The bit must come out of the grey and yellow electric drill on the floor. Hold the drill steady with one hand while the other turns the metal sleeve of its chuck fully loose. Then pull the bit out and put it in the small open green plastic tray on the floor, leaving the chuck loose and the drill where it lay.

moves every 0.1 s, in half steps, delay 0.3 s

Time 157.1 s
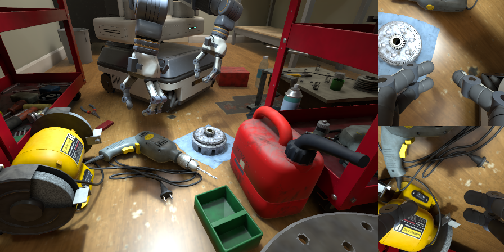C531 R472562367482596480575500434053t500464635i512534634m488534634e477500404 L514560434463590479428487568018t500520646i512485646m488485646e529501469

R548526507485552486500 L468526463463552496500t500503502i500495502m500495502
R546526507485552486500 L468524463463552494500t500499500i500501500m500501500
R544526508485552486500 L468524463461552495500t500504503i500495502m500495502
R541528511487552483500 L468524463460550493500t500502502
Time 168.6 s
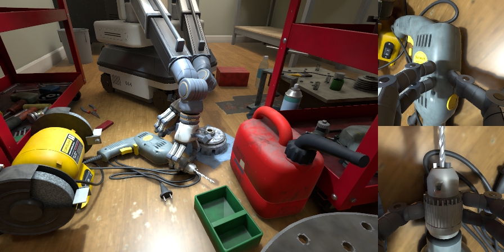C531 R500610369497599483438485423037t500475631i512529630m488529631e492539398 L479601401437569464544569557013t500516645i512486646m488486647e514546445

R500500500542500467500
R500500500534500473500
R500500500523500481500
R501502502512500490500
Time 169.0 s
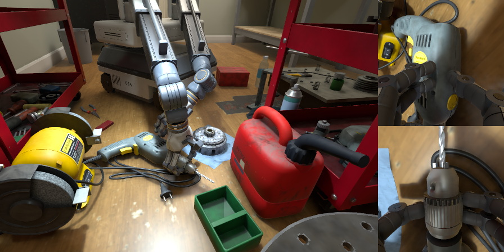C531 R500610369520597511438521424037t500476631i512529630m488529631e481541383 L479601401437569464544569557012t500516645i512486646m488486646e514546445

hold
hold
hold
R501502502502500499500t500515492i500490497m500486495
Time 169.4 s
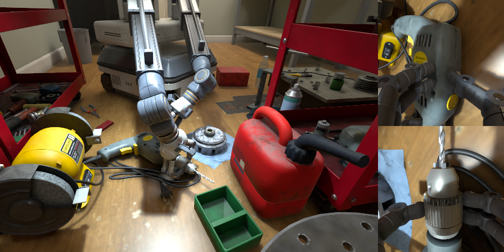C531 R501609369531592525442539428037t500476631i512529630m488529631e477543377 L479601401437569464544569557012t500516645i512486646m488486646e514546445

R501502502503500497500t500504499i500497500m500496500
Rt500499500i500501500m500501500
R501502502500500500500t500497500i500502501m500502500
R501500502492500509500t500497500i500503503m500503500 Lm500516493
R501500502482500516500t500495501i500505506m500504502
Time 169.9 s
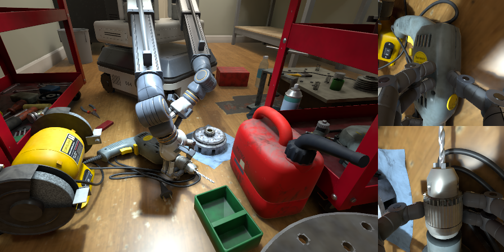C531 R500609369533591526443541429039t500474631i512531630m488530631e476544376 L479601401437569464544569557012t500516645i512486646m488486646e514546445

R501498502470500525500t500493503i500505507m500505504
R501498502461500530500t500494502i500502503m500503503
R501496502458500533500t500496501i500498498m500500501 Lm500516494
R501496502458500533500
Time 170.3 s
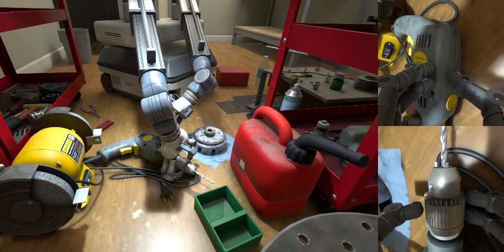C531 R500610369524596516440528425050t500469632i512536636m488535633e480542382 L479601401437569464544569557012t500516645i512486646m488486646e514546445

R502496501458500533500t500499500m500499499
R502496501458500533500
R502496501466500527500i500499499
R502498501476500517500
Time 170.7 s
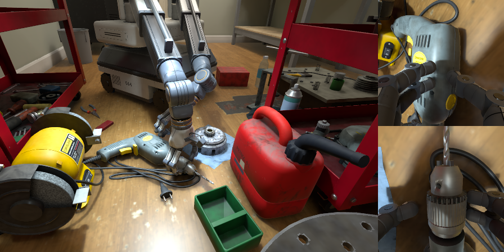C531 R500610369501599488437491423053t500465633i512535634m488535634e491539398 L479601401437569464544569557012t500516645i512486646m488486646e514546445

R502498499488500510500i500498499
R500498500495500504500
Rm500499500
hold
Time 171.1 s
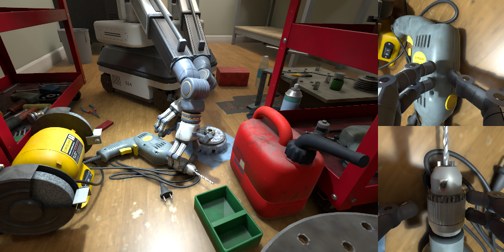C531 R500610369488595471440469426054t500465633i512536634m488535634e497541407 L479601401437569464544569557012t500516645i512486646m488486646e514546445

Ri500498500
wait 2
R501500502i500498500
hold
Rm500499500 Lm500516495
hold
Ri500497500
hold
Lm500515494
Rm500498500
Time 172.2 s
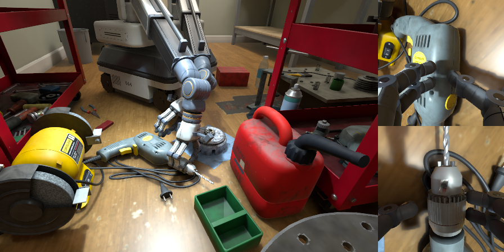C531 R500610369487595470440469426053t500465633i512535634m488535634e497541407 L479600402437569464544569557012t500516645i512486646m488486647e514546445

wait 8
R498498492499502502500t500505496i500498500m500499500
R494498487497504503500t500505499i500499500
R494498487t500505499i500495499m500495499 Lm500514493
Rt500510498i500489497m500489497
R499494498t500516493i500484494m500484494 Lm500494502
Rt500494501i500504500m500497498 Lm500488505
Rt500505496i500494496m500495496 Lm500488505
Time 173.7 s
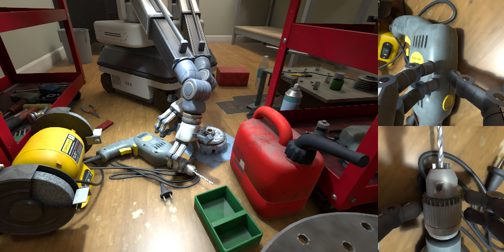C531 R499610367485594469439467428045t500470631i512532633m488532634e498541406 L479602402437570465544569558007t500516645i512486646m488498642e514547445

Rt500513493i500489494m500490495
R500496500508500493500t500520490i500484493m500486493
R500496500519500486500t500519491i500485494m500485494 Lm500496502
R500496500531500476500t500519490i500484494m500484493 Lm500496502
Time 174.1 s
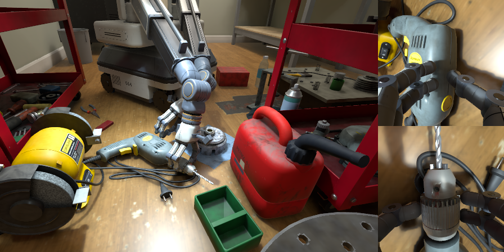C531 R499610366486594469439467428040t500471630i512528631m488527631e498541406 L479602402437570465544568558011t500516645i512486646m488489645e514547445

R498496501537500470500 Lm500496502
R498496501540500465500 Lm500495502
R498496499542500465500
R499496498542500465500 Lm500495502
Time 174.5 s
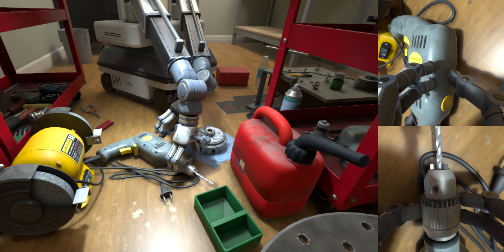C531 R499610367497599483436485424037t500473630i512527630m488527631e491539396 L479602402437570465544568558011t500516645i512486646m488488646e514547445

R499498498540500467500 Lm500494502
R500496500532500474500
R500496500523500481500
Rt500518491i500485495m500485494 Lm500494502
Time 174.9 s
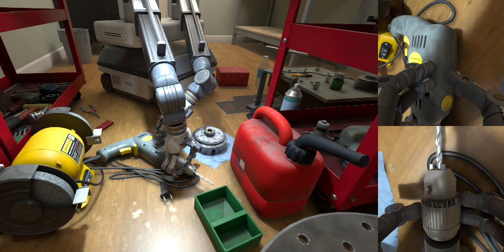C531 R500610367521597511437522425037t500473630i512527630m488527631e480541381 L479602402438570465544568558012t500516645i512486646m488487646e514547445

R500496500505500496500 Lm500494503
Lm500494503
hold
Lm500493502
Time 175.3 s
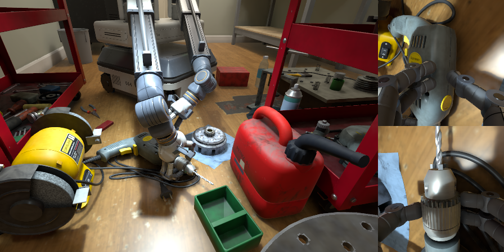C531 R500610367532592524441539430037t500473630i512527630m488527631e476544375 L479602402438570465544568558012t500516645i512486646m488487646e514547445

hold
Rt500509496i500492498m500492497
R501496502501500498500t500500501i500499500m500499500
R501498502503500497500t500499500i500501500m500501500
Rt500497500i500502500m500502500 Lm500493502
R500498500497500505500t500496499i500503500m500503499
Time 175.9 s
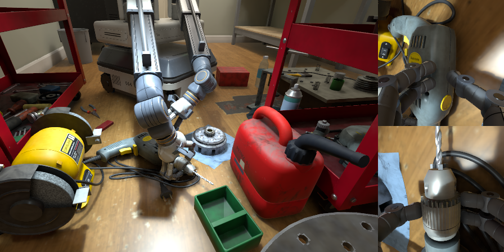C531 R500610367532591524441540430039t500472630i512528630m488528631e475544375 L480602402438570465544568558012t500516645i512486646m488486646e514547445

R501496502487500512500t500494502i500506505m500506503
R501496502475500520500i500507506
R501496502467500529500i500503503
R500496500460500533500m500501501
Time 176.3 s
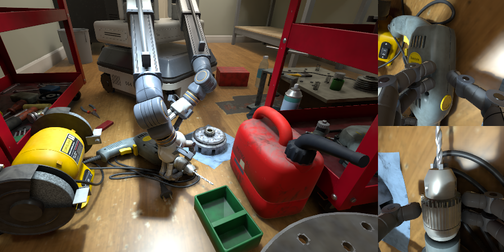C531 R500610367530593522440537429047t500468630i512532631m488532632e477543376 L480602402438570465544568558013t500516645i512486646m488485647e514547445

R500496500458500535500
R501496502458500535500t500500501
R502496501458500535500
R502496501463498530500
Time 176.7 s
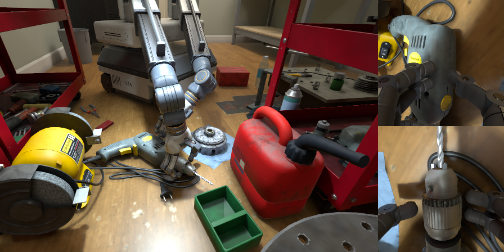C531 R499610367510600498435505424053t500465632i512535635m488535634e486539390 L480602402438570465544568558013t500516645i512486646m488485647e514547445

R502496501471498521500
R500496500483500513500
R500496500492500507500
Lm500495502
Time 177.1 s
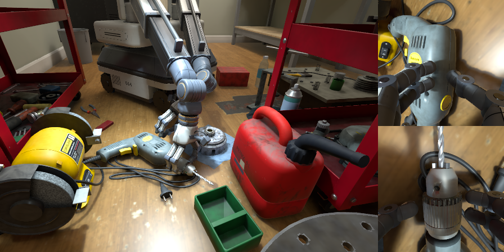C531 R499610367489596474438473426053t500465633i512535634m488535634e496540403 L480602402438570465544568558013t500516645i512486646m488485647e514547445

hold
hold
R498498499498502501500t500508496i500491496m500491496
R494498495497504503500t500502499i500498500m500498500
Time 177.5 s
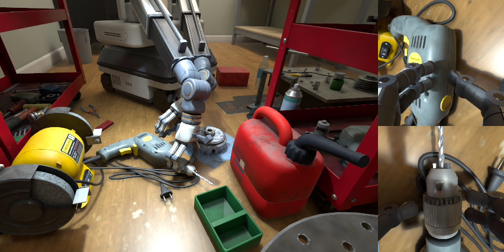C531 R499610367487595470439468427053t500465633i512535634m488535634e497541405 L480602402438570465544568558013t500516645i512486646m488485647e514547445

Rt500507498i500494499m500494499 Lm500496502
R498496499t500503498i500496498m500496498
Rt500500501i500500499m500500499
Rt500506498i500495498m500496498
Rt500515495i500490497m500490497
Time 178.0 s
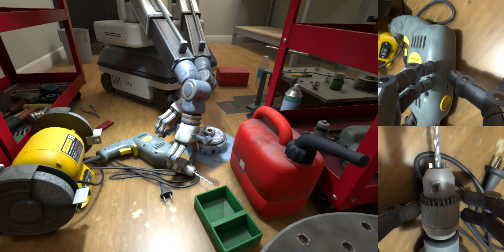C531 R498610366485594469438467429041t500471631i512529632m488528632e498541405 L480602402438570465544568558013t500516645i512486646m488485647e514547445

Rt500517494i500488496m500488496 Lm500497501
R500496500508500493500t500517492i500482492m500483492
R500496500518500484500t500519489
R498496499530500475500i500483492
R498496499537500468500t500518489i500484493m500485493
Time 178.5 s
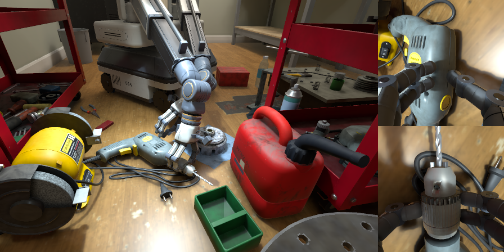C531 R498610366485594469438467429037t500473631i512527631m488527631e497541404 L480602402438570465544568558013t500516645i512486646m488484647e514547445

R498496499540500465500t500518490i500485493m500485494 Lm500498501
R498496501542500465500
R498496501542500465500t500517491i500485494
R500496500540500465500m500486494 Lm500498500
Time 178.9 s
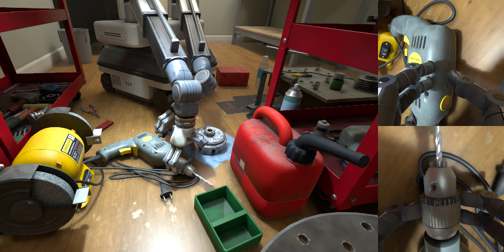C531 R498610366502599490435494425037t500473630i512526631m488526630e488539392 L479602402438570465544569558013t500516645i512486646m488485647e514547445

R500496500531500472500i500486494
R500496500523500479500i500486495m500486495 Lm500499500
R500496500513500488500
hold
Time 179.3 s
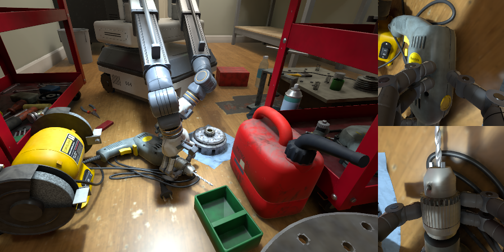C531 R499610367526595516437529428037t500473630i512526630m488526630e477542378 L479602402438570465544569558013t500516645i512486646m488485647e514547445

hold
hold
Lm500499501
R499496502500498500500 L498498501
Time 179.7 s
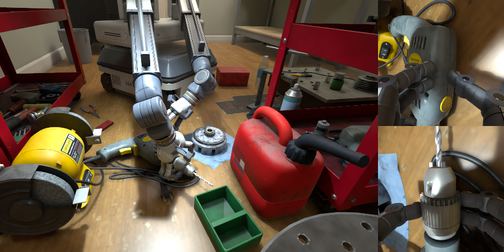C531 R499610367532592523440539431037t500473630i512526630m488526630e475544375 L479602402437570465544568558013t500516645i512486646m488485646e514547445

R498496507 L495498504
R498496513500494500500 L492498509
R495496520500492500500 L487498512
R495496524502490499500 L484498515m500499501
R493496527502490499500t500516492m500487495 L482498516
